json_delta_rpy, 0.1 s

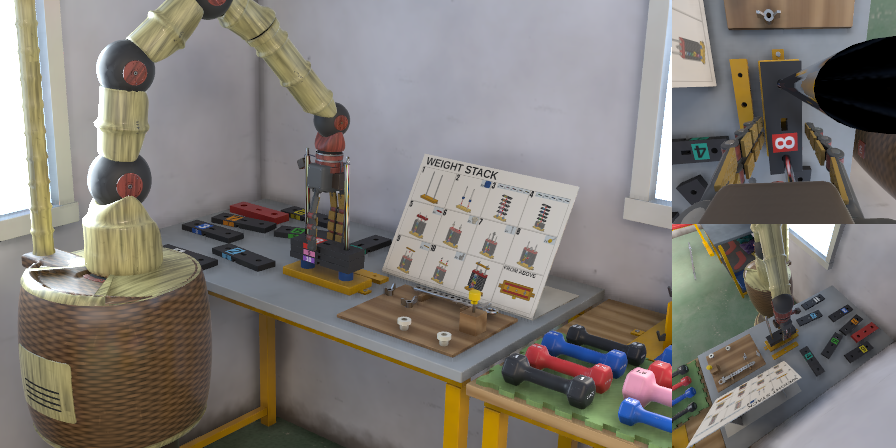R 473 -181 818, -9 1 -100, -99 6 9, 67. Base. Camera -1257 -1561 1562, 75 58 -30, 62 -79 1

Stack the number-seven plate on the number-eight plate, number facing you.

{"arm": {"position": {"x": 6.6, "y": -0.4, "z": 9.2}}}
